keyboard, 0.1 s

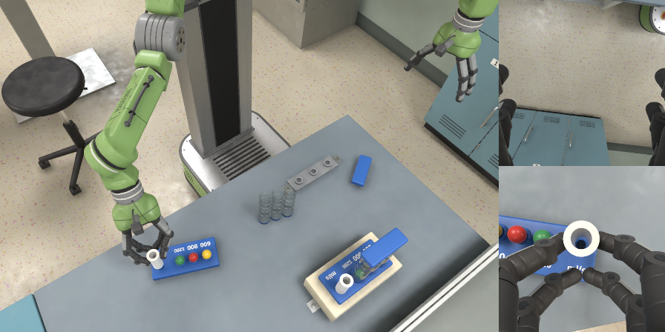R -214 795 303, 18 88 -44, -92 -1 -40, 18, tips 18 -17 147, 18 17 146, -18 8 144, -18 -8 144. L 470 660 705, 0 100 -4, -64 3 76, 126, tips 18 74 147, 18 -74 147, -18 -74 147, -18 74 147. Camera 867, 0 83 56, 100 0 0

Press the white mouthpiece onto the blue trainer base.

R> d1 f1 w1 x15 thumb 0 -1 0 index 0 1 0 middle 0 1 0 ring 0 -1 0
